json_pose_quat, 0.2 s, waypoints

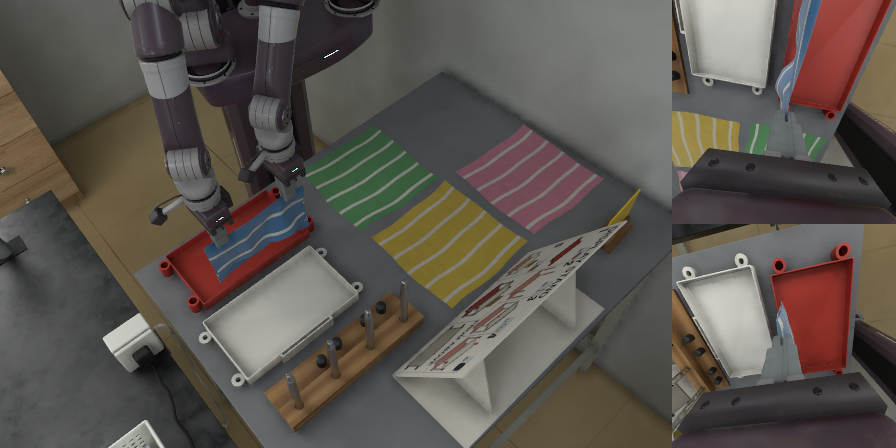R 375 -349 173, 1 1 -100, -99 -13 -1, 2. L 352 -178 173, 1 0 -100, -99 -13 -1, 2. Base. Camera 1123 -462 1122, -54 27 -80, 54 84 -8
{"right": {"position": [0.375, -0.349, 0.173], "rotation": [0.005, -0.751, 0.661, -0.002], "gripper": 0.002}, "left": {"position": [0.352, -0.178, 0.173], "rotation": [0.003, -0.753, 0.658, -0.003], "gripper": 0.002}, "base": [0.000, 0.000, 0.000]}

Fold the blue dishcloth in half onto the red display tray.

{"right": {"position": [0.376, -0.372, 0.167], "rotation": [0.003, -0.751, 0.661, -0.004], "gripper": 0.000}, "left": {"position": [0.354, -0.200, 0.167], "rotation": [-0.002, -0.753, 0.658, -0.003], "gripper": 0.000}}
